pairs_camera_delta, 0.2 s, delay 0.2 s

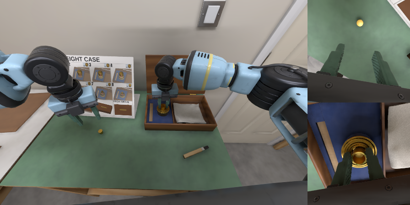R 48 15 554, 1 68 73, 100 -4 3, 25. L -235 60 401, 0 68 73, 90 -31 29, 50. Base. Camera 483, 0 -69 -73

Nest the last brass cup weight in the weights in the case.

R: position x=+0 y=+5 z=+5 rotation rx=+0.1 ry=-0.1 rz=+0.1 grip=-25 | L: position x=+0 y=+0 z=+0 | base forward=+0 left=+0 turn_left=+0.0
